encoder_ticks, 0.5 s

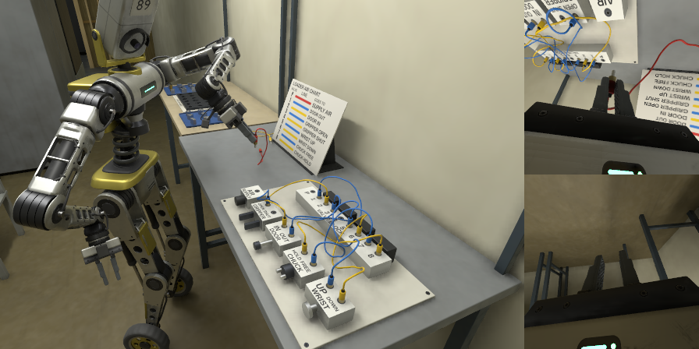R joints -8 59 -96 111 -33 -86 158, 45 -347 705, 38 -44 -81, 76 65 0, 26. L joints 109 3 -102 102 64 -80 110, 468 -71 1098, 66 -5 -75, -6 99 -11, 11. Torso joints 475. Base. Camera 603 -1008 1491, -10 87 -49, 99 11 0
1953,2722,953,3309,1677,1070,3851,26,3285,2086,883,3207,2781,1142,3297,11,475,0,0,2048

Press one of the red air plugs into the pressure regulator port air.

1953,2723,953,3311,1676,1069,3850,26,3180,1936,781,3048,2703,1202,3268,0,474,0,0,2048
